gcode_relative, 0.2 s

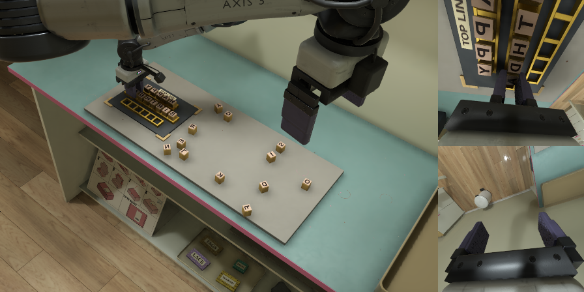R 607 7 688, 0 0 -100, 0 100 0, 94. L -191 237 47, 0 0 -100, 17 -99 0, 19. Base. Camera 825 -394 1082, -47 48 -74, 67 74 6

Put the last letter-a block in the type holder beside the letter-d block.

T2 G91 G1 X0.0 Y0.0 Z0.0 A0.0 B0.0 C0.0 S31.0
